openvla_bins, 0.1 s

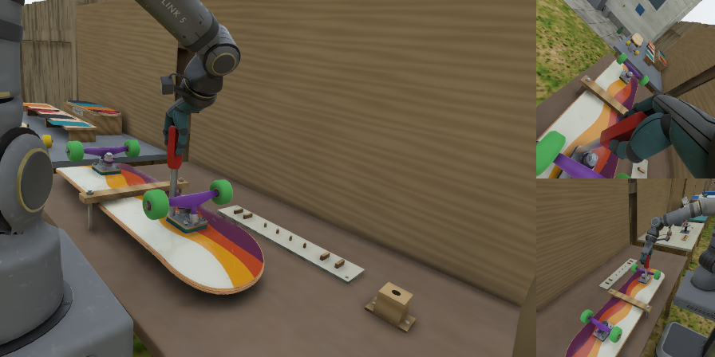R -185 -60 631, -14 95 27, -61 -30 73, 22, tips 13 24 103, 18 59 105, 4 59 105. Base. Camera 377, 14 -95 -28

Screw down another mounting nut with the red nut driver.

128 127 128 128 130 129 21 128 128 128 128 127 128 128 128 128 128 128 128
